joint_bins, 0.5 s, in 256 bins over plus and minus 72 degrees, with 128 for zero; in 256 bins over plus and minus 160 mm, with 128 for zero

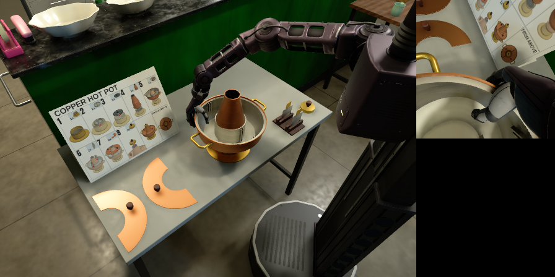R joints 81 21 -122 54 114 -45 30, 566 -108 873, -49 21 -84, 87 5 -49, 47, tips 12 10 104, 17 69 105, 3 69 105, -10 69 102, -23 71 92. Torso joints 756. Base. Camera 328 667 1694, 17 -64 -75, -97 -26 0

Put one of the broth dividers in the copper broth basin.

145 131 129 134 132 115 130 145 128 128 128 128 128 128 128 128 128 128 128 128 128 128 128 129 128 128 128
